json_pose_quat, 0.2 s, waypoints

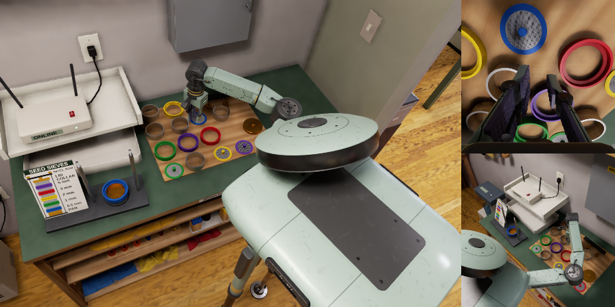R 729 -138 888, 0 0 -100, -96 -28 0, 23. Base. Camera -50 462 1975, 40 -44 -80, -64 -76 11
{"arm": {"position": [0.729, -0.138, 0.888], "rotation": [0.001, -0.801, 0.598, 0.003], "gripper": 0.023}, "base": [0.000, 0.000, 0.000]}

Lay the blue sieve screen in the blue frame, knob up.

{"arm": {"position": [0.759, -0.173, 0.881], "rotation": [0.000, -0.799, 0.602, -0.002]}}
